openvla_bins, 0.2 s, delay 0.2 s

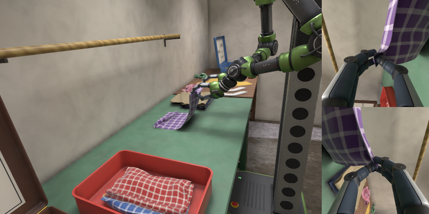R 272 -150 1232, -87 7 50, -22 -94 -26, 0, tips 0 -3 145, 12 4 147, -12 3 146. L 180 -79 1056, -87 6 49, 22 94 26, 0, tips 0 4 145, 12 -6 147, -12 -5 147. Base. Camera 521, -10 -94 -33

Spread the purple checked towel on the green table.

136 137 127 124 131 121 0 128 128 128 128 128 128 128 128 128 136 136 127 124 131 121 0 128 128 128 128 128 128 128 128 128 128 128 128
